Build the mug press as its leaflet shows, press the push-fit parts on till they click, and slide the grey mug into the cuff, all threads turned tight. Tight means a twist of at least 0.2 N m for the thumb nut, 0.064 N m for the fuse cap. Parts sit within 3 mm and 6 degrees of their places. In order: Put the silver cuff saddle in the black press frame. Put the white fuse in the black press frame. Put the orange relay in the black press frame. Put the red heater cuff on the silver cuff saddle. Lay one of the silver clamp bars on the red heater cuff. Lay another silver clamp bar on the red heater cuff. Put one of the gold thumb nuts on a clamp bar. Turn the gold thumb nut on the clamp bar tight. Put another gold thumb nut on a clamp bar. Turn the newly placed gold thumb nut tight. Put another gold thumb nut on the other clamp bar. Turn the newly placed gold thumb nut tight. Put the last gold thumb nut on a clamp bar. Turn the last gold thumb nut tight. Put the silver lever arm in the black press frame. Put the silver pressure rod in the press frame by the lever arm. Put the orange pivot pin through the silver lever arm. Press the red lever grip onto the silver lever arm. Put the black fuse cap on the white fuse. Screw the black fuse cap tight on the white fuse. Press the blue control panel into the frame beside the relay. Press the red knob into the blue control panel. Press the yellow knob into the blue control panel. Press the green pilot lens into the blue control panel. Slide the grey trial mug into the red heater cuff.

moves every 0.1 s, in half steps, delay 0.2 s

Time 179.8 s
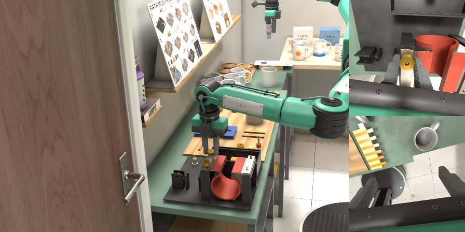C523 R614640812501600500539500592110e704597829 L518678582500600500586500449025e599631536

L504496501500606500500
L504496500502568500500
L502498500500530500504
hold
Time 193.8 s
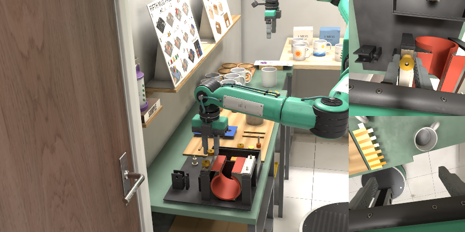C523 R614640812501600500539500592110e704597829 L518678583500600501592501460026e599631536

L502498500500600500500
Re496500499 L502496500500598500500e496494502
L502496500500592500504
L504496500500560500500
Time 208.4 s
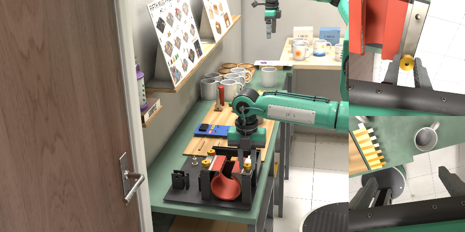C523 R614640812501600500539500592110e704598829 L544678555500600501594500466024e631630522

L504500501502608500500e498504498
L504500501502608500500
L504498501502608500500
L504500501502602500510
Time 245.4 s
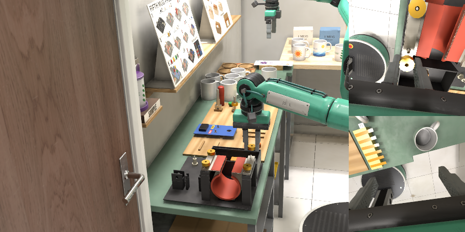C523 R614640812501600500539500592110e704598829 L550673573500600501405500530024e628632523

hold
hold
hold
hold
L502498502
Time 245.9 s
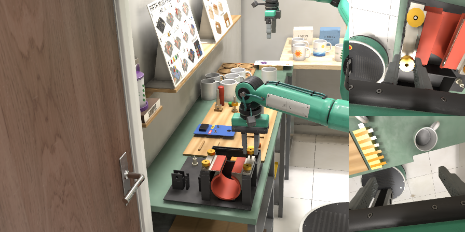C523 R614640812501600500539500592110e704598829 L550675572500600501404500529024e628632523

L502496504
L502496504
hold
L502498502
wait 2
L504502500
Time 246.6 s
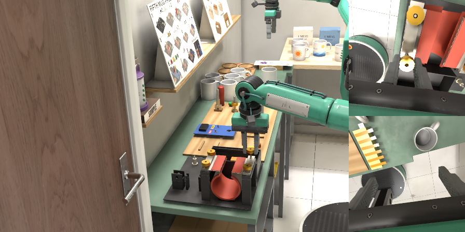C523 R614640812501600500539500592110e704598829 L550674573500600501404500529024e628632523

L504506500502500500500
L504508500
L502506500
L502504500
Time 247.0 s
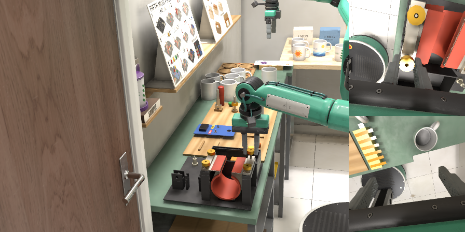C523 R614640812501600500539500592110e704598829 L550675573500600502404500529024e628632523

L502506500
L502510500
L502512502
L502508502500500502500
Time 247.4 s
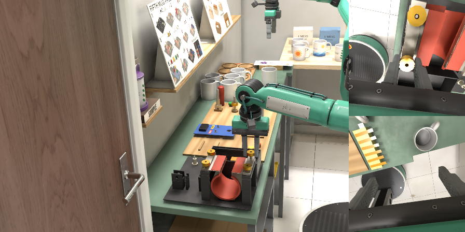C523 R614640812501600500539500592110e704598829 L550677573500600502404500529024e628632523

hold
hold
L502502502500546502500
L502502502500590502500
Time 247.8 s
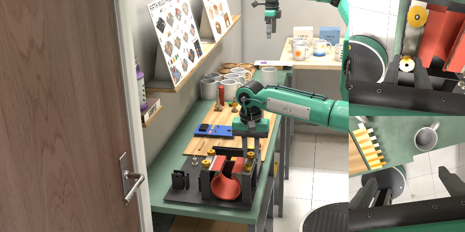C523 R614640812501600500539500592110e704598829 L550678572500600501404499529024e629632523

Re498498500 L502502502500612502500e498506500
L502502502502614502500
L502502502502614502500
L502502502502614502500
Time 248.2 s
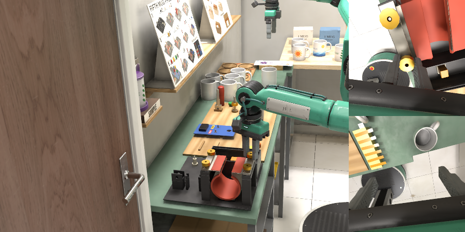C523 R614640812501600500539500592110e704598829 L550678572500600501438499578024e629632523

L502500502502614502500
L504500501502614502500e500502502
L504500501502614502500
L504500501502614502500
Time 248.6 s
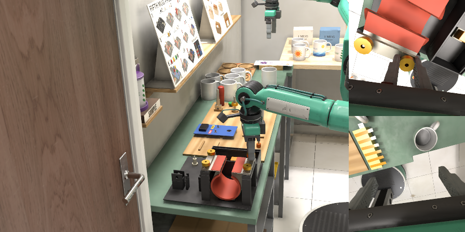C523 R614640812501600500539500592110e704598829 L550679573500600501514499599024e628632523

L504500500502614502500e498502502
L504500500502612500500
L502500500502612500500
L502500500502612502500
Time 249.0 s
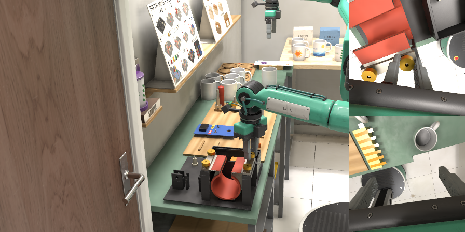C523 R614640812501600500539500592110e704599829 L550679573500600501582500558024e629632523

Re498500502 L502500500502612502500e498504500
Re500492500 L502500500502612500500
L502500500502614500500
L502500500502614502500
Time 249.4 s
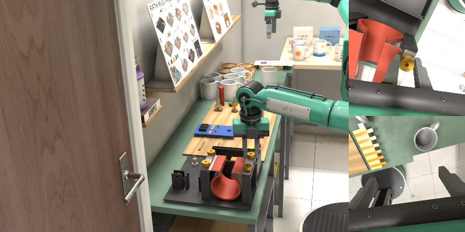C523 R614640812501600500539500592110e704599829 L550679573500600501598500481024e629632523

L502500500502612502500
L502500500502612502500e498504502
L502500500502614502500
L502500500502614502500
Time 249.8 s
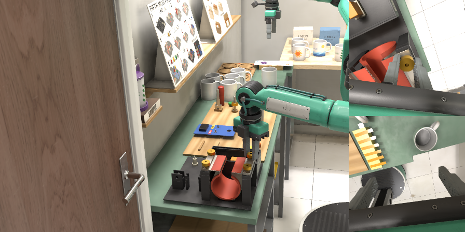C523 R614640812501600500539500592110e704598829 L550679573500600501555501416024e629632523

L502500500502612502500
Re498498500 L502500500502604502510e500504500
L502500502502568502500
hold
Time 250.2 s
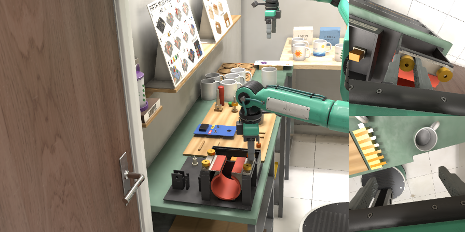C523 R614640812501600500539500592110e704598829 L550679572500600500477500403024e628632523

L502498500502504500500
L502498500502492500500
L500498500500454500500
L502498500500410500500
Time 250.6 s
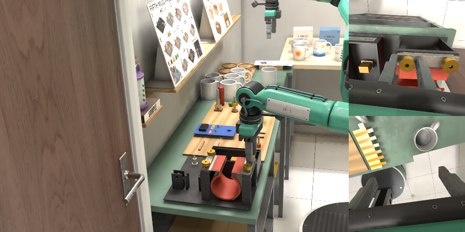C523 R614640812501600500539500592110e704598829 L550679573500600501458501409034e629632523

L502498500500388500500
L502498500500384498500e496502502
L502498502500384498500
L502498502498384498500
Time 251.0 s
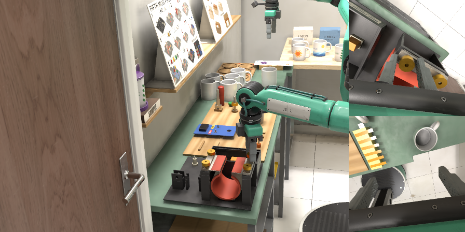C523 R614640812501600500539500592110e704598829 L550679572500600502519502402034e629632523

L502498500498384498500
L502498500500384500500e498502502
L502498500500382500500
L502498500500382498500
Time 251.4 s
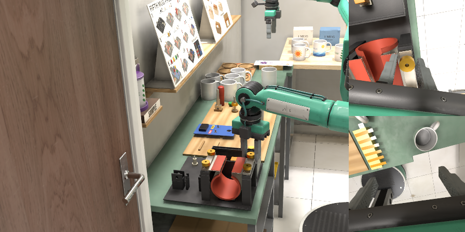C523 R614640812501600500539500592110e704598829 L550679573500600502586500448034e629632523

L502498500500384498500
Re498500502 L502498500498384498500e496504500
L502498500498384498500
L502496502500384500500
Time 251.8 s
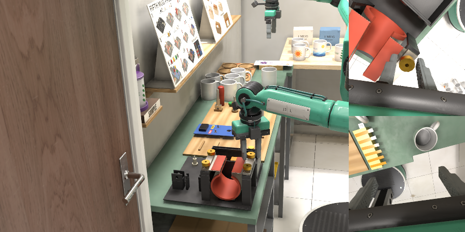C523 R614640812501600500539500592110e704598829 L550679573500600502596499529034e629632523

L504500500500382500500
L502498500500384498500
L502498500500384498500e494502503
Re500494498 L502498502500384498500
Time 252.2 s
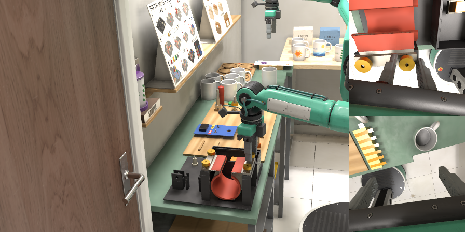C523 R614640812501600500539500592110e704598830 L550679573500600502542499591034e629632523

L502498500500384500500e498502502
L502498500500382500500
L502498500500384498500
L502498502500384498500e494502501
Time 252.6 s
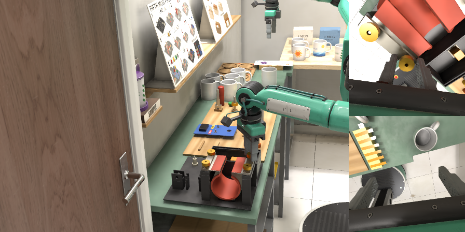C523 R614640812501600500539500592110e704598829 L550679573500600502461498592034e629632523

L502498500498384498500
L502498500498384500500
L502498500500384500500
L502498500500392500500
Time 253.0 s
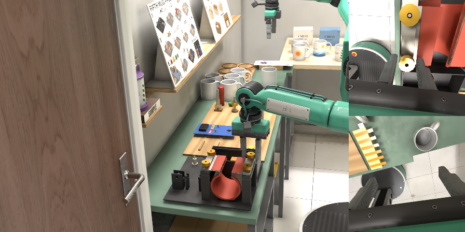C523 R614640812501600500539500592110e704598829 L550679573500600501405500533034e629632523

Re498500502 L502498500500430500500e496506500
L502498500500472500500
hold
L504500500500500500466
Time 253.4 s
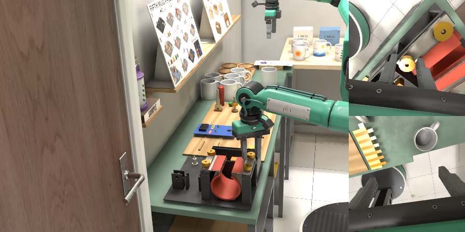C523 R614640812501600500539500592110e704598829 L550679573500600502404500471034e629632523

hold
hold
hold
hold
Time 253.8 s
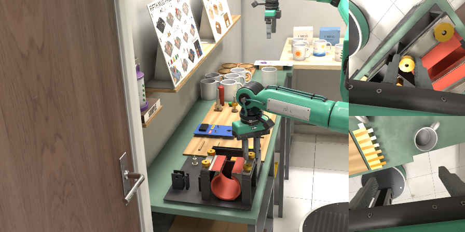C523 R614640812501600500539500592110e704598829 L550679573500600502404500471025e629632523

hold
L502498502500546500500
L502498502500594500500
L502498502500616502500
L502498502500618502500
Re496500500 L502498502502616502500e498504500
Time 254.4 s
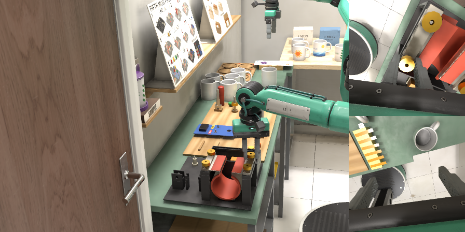C523 R614640812501600500539500592110e704598829 L550679572500600501401500513025e629632523

L502498502502616502500
L502496502502616502500
L502496502502616502500
L502496502502616502500e498502502
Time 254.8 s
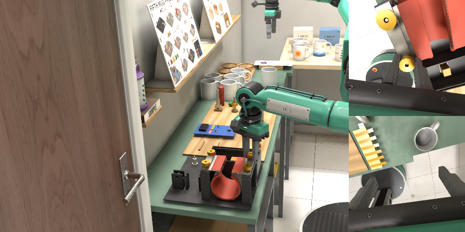C523 R614640812501600500539500592110e704598829 L550679573500600501443499582025e629632523

L502496502502616502500
L502496500502616502500
L502496500502616502500
Re498498500 L502496500500616502500e496504500
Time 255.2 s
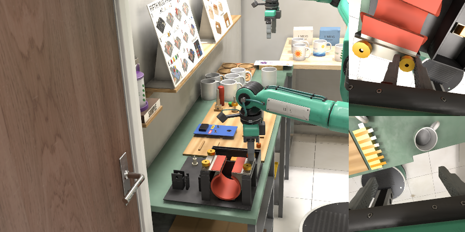C523 R614640812501600500539500592110e704599829 L550679573500600502523499597025e629632523

L502496500500618502500
L502496500500616502500
L502496500500616502500
L502496500500616502500e496502502
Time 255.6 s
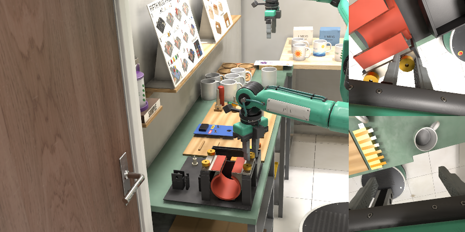C523 R614640812501600500539500592110e704598830 L550679573500600502588499548025e629632523

L502496500500618502500
L502496500500616502500
L502496500500616502500
Re498498500 L502496500502616502500e498504500
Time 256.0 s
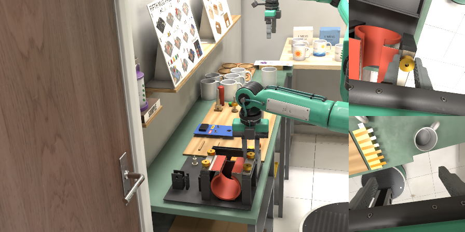C523 R614640812501600500539500592110e704599829 L550679573500600502594500467025e629632523

L502496500502618502500
L502496500502618502500
L502496500500616502500
L502496500502616502500e498502502
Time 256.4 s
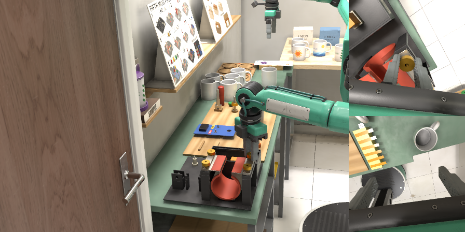C523 R614640812501600500539500592110e704599830 L550679573501600501539501408025e629632523

L502496500502608502510
L502496500502570502509
L502498502500528500500
L502500502500506500500
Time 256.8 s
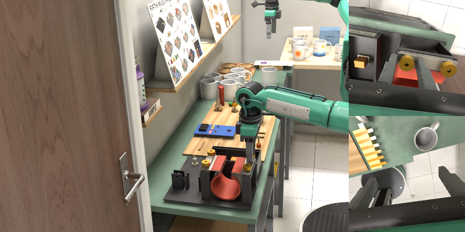C523 R614640812501600500539500592110e704599829 L550679572500600501463501407035e629632523

L502498500500492500500
L504498500500452500500
L504498500500410500500
Re498498500 L502498500500390500500e496504500
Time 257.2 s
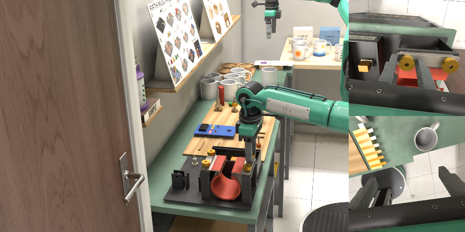C523 R614640812501600500539500592110e704599829 L550679573500600501463501407034e629632523

L502498500500386498500
L500498502500382498500
L502500502500382498500
L502498500498384498500e496502502
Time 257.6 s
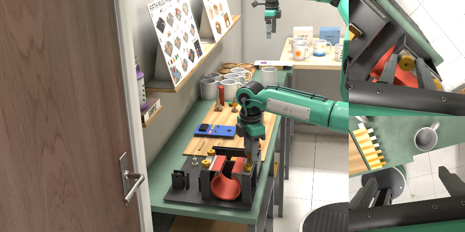C523 R614640812501600500539500592110e704599830 L550679573500600502539502408034e629632523

Re500494498 L504498500498384498500
L502496500500384500500
L502498500500384500500
L502498500500384498500e496502502
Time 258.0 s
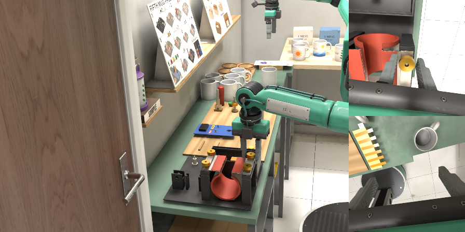C523 R614640812501600500539500592110e704598829 L550679573500600502595500468034e629632523

L502498502500384498500
L502498500500384498500
Re498496500 L502498500498384498500e496502500
L502498500498382498500
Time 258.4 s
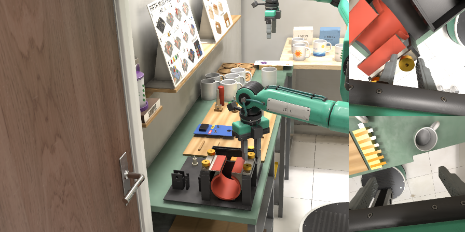C523 R614640812501600500539500592110e704598829 L550679573500600502588499548034e629632523

L502498502500382500500
L502500500500384500500
L502498500500384498500e496502502
L502496500500384498500
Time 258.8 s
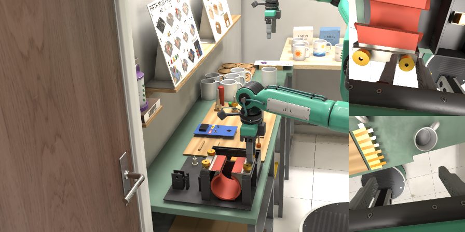C523 R614640812501600500539500592110e704598829 L550679573500600502522498597034e629632523

L502498500500384498500
L502498500500384500500
Re498498500 L502498500500382500500e498504500
L502498500498382498500
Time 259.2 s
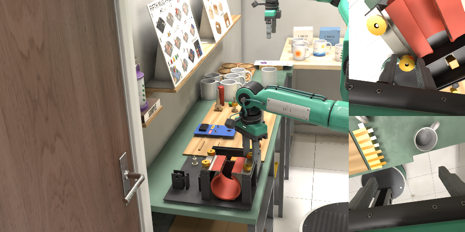C523 R614640812501600500539500592110e704598829 L550679573500600502443499582034e629632523

L502498500500384498500
L502498502500384500500
L502498500500390500500
L502498500500430500500
